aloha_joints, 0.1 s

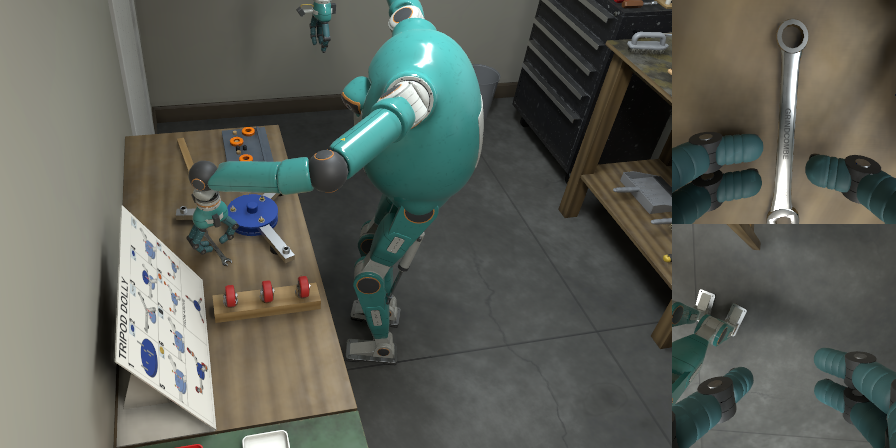R joints 70 96 -41 131 -69 96 -62, 307 -310 210, 0 0 -100, 47 -88 0, 40, tips 0 -29 145, 12 28 146, -12 28 146. L joints 58 81 -60 76 -85 78 -131, 457 501 15, -3 -5 -100, -75 -66 5, 24, tips 0 21 129, 12 -20 131, -12 -20 130. Torso joints 484. Base. Camera 46 1694 1187, 6 -75 -66, -99 -13 5
[1.016, 1.406, -1.054, 1.333, -1.478, 1.366, -2.281, 0.19, 0.000, 0.021, 0.129, 0.012, -0.020, 0.131, -0.012, -0.020, 0.130, 1.225, 1.682, -0.719, 2.282, -1.204, 1.669, -1.084, 0.31, 0.000, -0.029, 0.145, 0.012, 0.028, 0.146, -0.012, 0.028, 0.146, 0.484, 0.000, 0.000, 0.000]

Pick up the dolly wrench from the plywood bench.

[1.031, 1.431, -1.050, 1.375, -1.495, 1.377, -2.251, 0.20, 0.000, 0.021, 0.129, 0.012, -0.021, 0.131, -0.012, -0.021, 0.130, 1.224, 1.682, -0.720, 2.282, -1.204, 1.669, -1.084, 0.31, 0.000, -0.029, 0.145, 0.012, 0.027, 0.146, -0.012, 0.028, 0.146, 0.484, 0.000, 0.000, 0.000]
